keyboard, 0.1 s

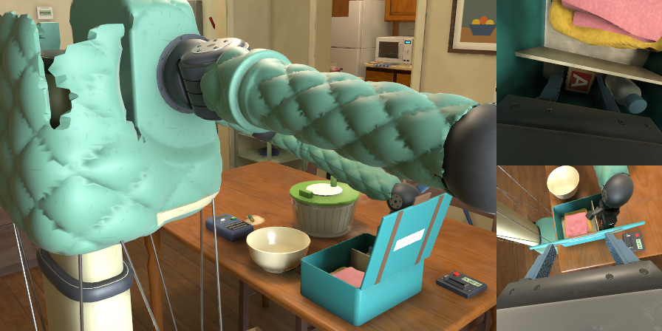R 408 357 1070, -41 74 53, 79 0 61, 86. L 390 682 1267, -8 99 -6, -61 0 80, 51. Base. Camera 720, 0 28 96, 100 1 0

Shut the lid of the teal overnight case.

L> r2
